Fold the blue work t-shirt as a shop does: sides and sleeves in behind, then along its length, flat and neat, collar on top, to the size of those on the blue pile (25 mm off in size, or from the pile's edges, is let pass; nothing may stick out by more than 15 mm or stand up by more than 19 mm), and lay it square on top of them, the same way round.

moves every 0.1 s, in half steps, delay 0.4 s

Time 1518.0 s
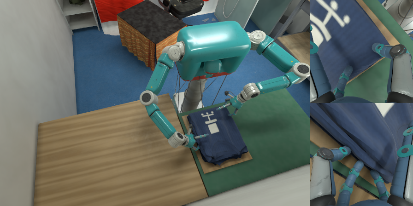C560 R565769334568571518526500403055t500466623i593500612m500535623r497500621e492726387 L620755382464593490473500596055t500535623i596500608m500466624r404500608e706694411

R507496503
R507496503e501494496
R509494505
R507494503
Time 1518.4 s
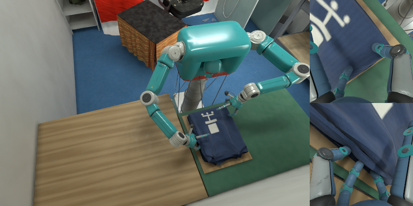C560 R567768335568571518526500403055t500466623i593500612m500535623r497500621e492726387 L620755382464593490473500596055t500535623i596500608m500466624r404500608e706694411

R507496503
R507496503
hold
hold
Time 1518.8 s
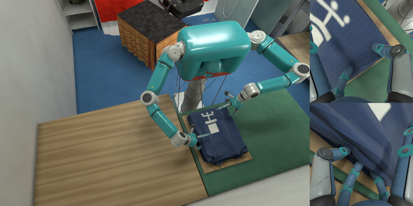C560 R569768335568571518526500403055t500466623i593500612m500535623r497500621e493725386 L620755382464593490473500596055t500535623i596500608m500466624r404500608e706694411

hold
hold
R498498500
R494498501
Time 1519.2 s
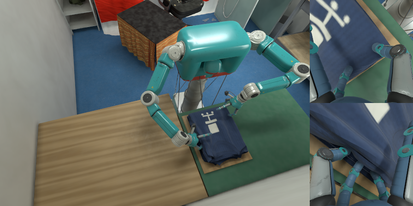C560 R570767336568571518526500403055t500466623i593500611m500535623r497500621e493725386 L620755382464593490473500596055t500535623i596500608m500466624r404500608e706694411

R490500500
R486500498
R483500496
R479500495500498502500
R477498495
R477496495
